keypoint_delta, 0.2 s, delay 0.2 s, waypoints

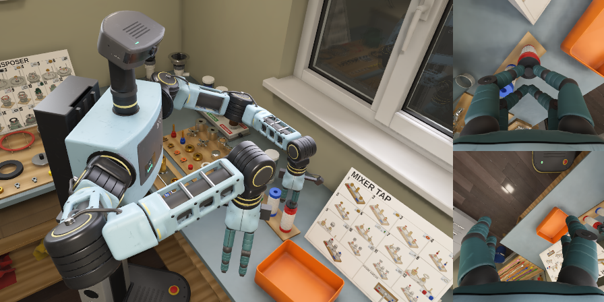R 78 660 509, 0 100 0, 17 0 98, 112, tips 19 -66 131, 19 66 131, -19 66 131, -19 -66 131. L 280 909 887, 0 100 0, -26 0 -97, 10, tips 19 13 130, 19 -13 130, -19 -6 130, -19 5 130. Base. Camera 1061, 5 63 78, 100 -8 0

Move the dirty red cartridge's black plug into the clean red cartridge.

R500500500500500499500500499 L500521501504499508498499489t500490496i500516493m500515492r500485492 B500500500
